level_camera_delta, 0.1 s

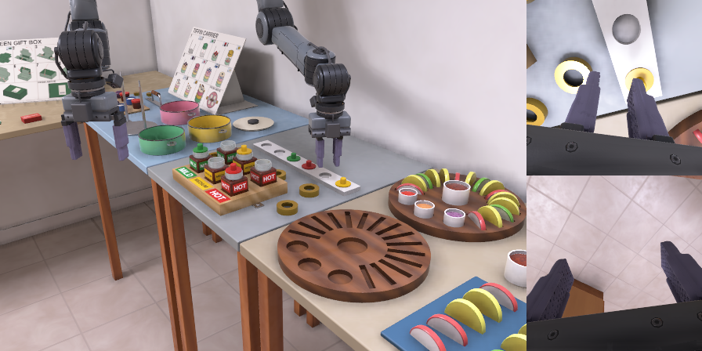R -349 377 953, 2 100 -5, 98 -2 -18, 94. L 149 498 1159, -1 100 1, 99 1 11, 32. Base. Camera 573, -1 42 91, 100 3 0

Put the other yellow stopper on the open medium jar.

R500500500 L533512492500500500500 B500500500
